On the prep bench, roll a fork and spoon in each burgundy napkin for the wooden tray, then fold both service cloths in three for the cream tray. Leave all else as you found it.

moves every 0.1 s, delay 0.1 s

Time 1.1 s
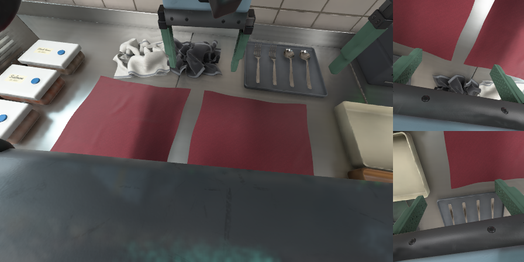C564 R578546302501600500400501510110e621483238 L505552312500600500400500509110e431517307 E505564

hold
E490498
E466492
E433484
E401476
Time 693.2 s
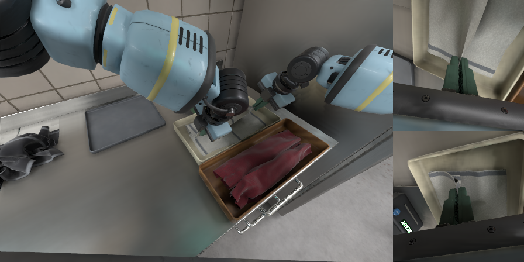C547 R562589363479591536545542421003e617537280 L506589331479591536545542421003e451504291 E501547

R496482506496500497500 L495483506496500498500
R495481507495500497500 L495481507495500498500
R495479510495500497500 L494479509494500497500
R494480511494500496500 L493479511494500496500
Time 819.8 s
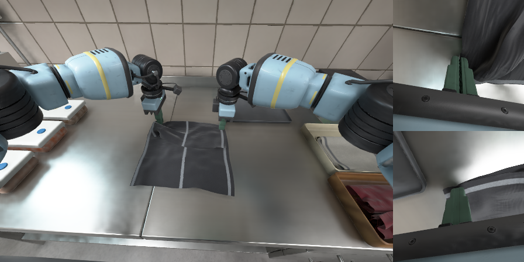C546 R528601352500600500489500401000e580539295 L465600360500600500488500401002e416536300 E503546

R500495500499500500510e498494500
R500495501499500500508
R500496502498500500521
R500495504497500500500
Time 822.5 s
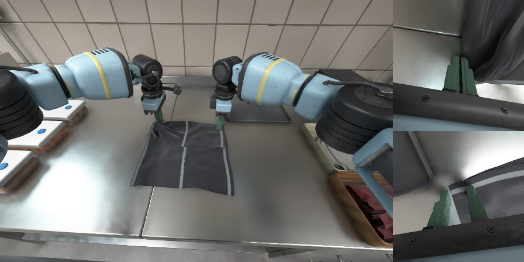C546 R526601356500600493488493401027e571540297 L465601360500600500488500401002e417536300 E503546

hold
R500502500500500500496
R500502499500500500493
hold
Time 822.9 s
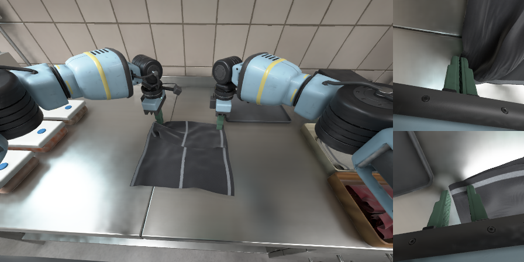C546 R526601356500600493488493401027e571541297 L465601360500600500488501401002e416536300 E503546

R500502499500500500495
hold
R500502499500500500495
hold
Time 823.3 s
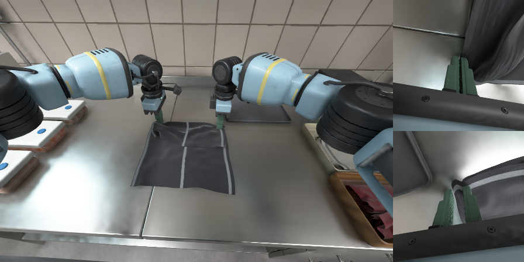C546 R526601355500600493489493401017e571540297 L465601360500600500488500401002e416536300 E503546

R500503499500500500497
hold
R500503499500500500497
hold
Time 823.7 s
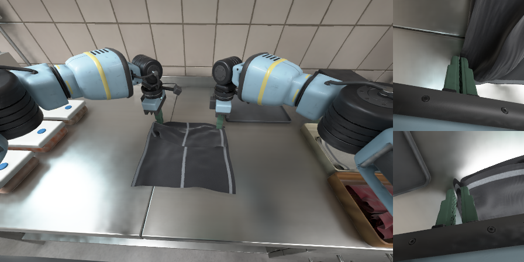C546 R526601355499600493489493401010e572540297 L465601360500600500488501401002e417536300 E503546

R501503499
R501503498
hold
hold
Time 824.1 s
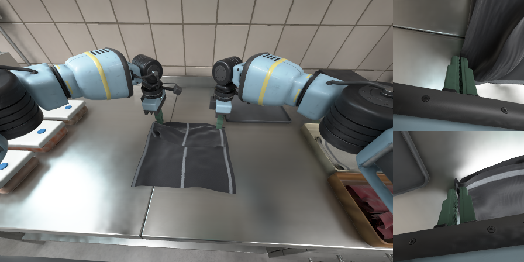C546 R526601354499600493489493401006e573540297 L465601360500600500488500401002e417536300 E503546

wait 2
R500501499 L500500500
R500498499 L500497500
R500495499501500500500 L500494499
R500491499501500500495 L500491499
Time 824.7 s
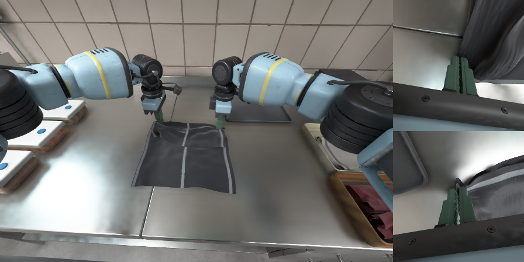C546 R526601354499600493489493401006e573540296 L465600360500600500488500401002e416535300 E503546

R500488498 L500489498
R500487497501499500500 L500487497
R499488496e505489498 L499487496
R500493497
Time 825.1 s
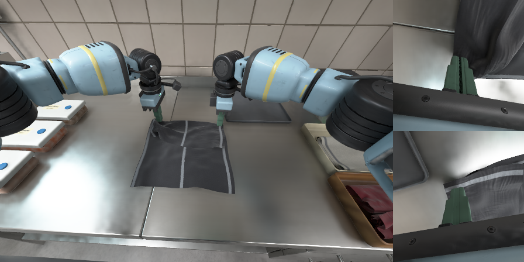C546 R526596353499600495489495401000e575537296 L465595359500600500488500401002e415533300 E503546

R500498499
hold
hold
R500500500500500500512
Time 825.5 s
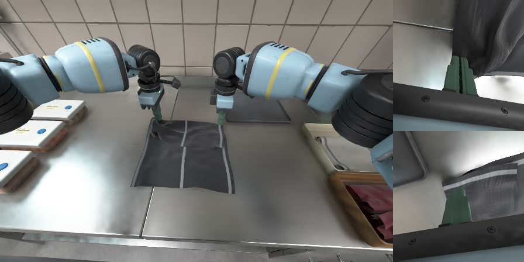C546 R526594352499600495489495401000e575535296 L465594358500600500488500401002e415532299 E503546

R501500500
R501501501500500500529
R502502502
R502502502501501500514
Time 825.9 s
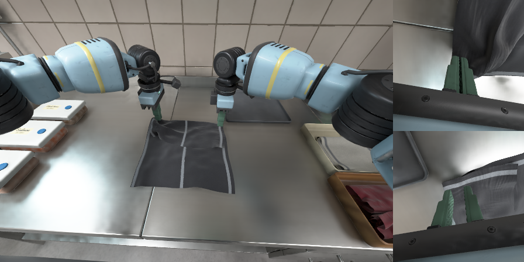C546 R526594352499600495489495401026e575535296 L465594358500600500488500401002e415532299 E503546

R502503502
R501505501
R500507501
R500508501
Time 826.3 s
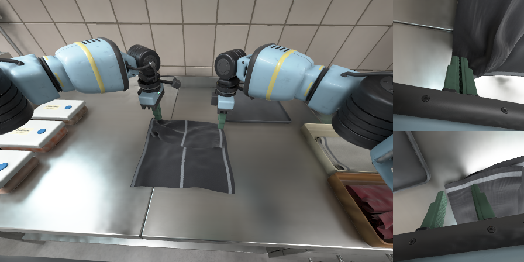C546 R527595353499600496488496401040e576536296 L465594358500600500488500401002e415532299 E503546

R500508501
R500508500
R500507500
R501506500
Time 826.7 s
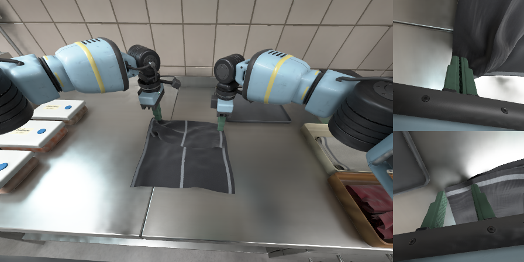C546 R527599353499600496489496401040e575538296 L465594358500600500488500401002e415532299 E503546

R500505500
R500505500
hold
hold
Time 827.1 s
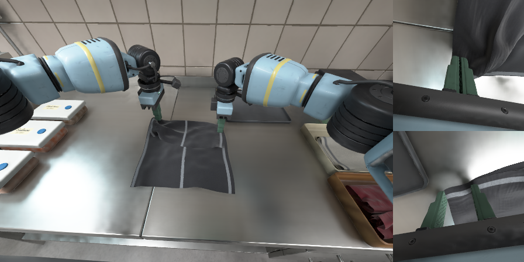C546 R527601353499600496489496401040e576539296 L465594358500600500488500401002e415532299 E503546

hold
R500503499499500500496
R500503499499500500490
R500503498
R500503498500500500496
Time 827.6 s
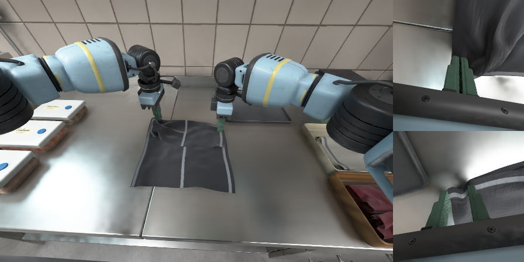C546 R527601353499600496488496401030e576539296 L465594358500600500488500401002e415532299 E503546

hold
R500503499500500500496
R500503498
R500503499500500500495
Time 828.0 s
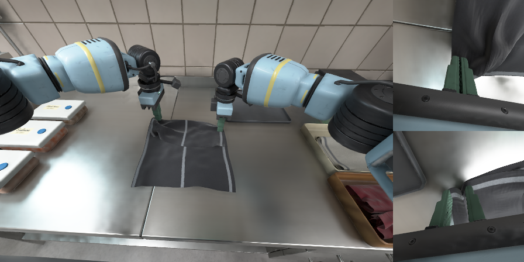C546 R527601352499600496488496401023e576539296 L465594358500600500488500401002e415532299 E503546

R500502499
R500502498499500500495
hold
R500503498500500500496
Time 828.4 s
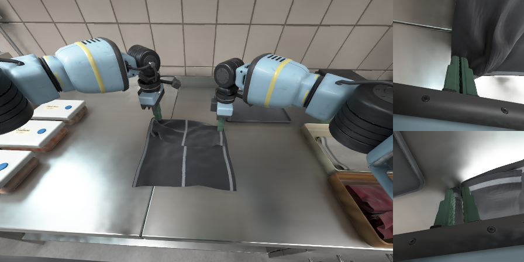C546 R527601352499600496488496401014e577539296 L465594358500600500488500401002e415532299 E503546

hold
R500502499500500500497
R500502499
R500503498
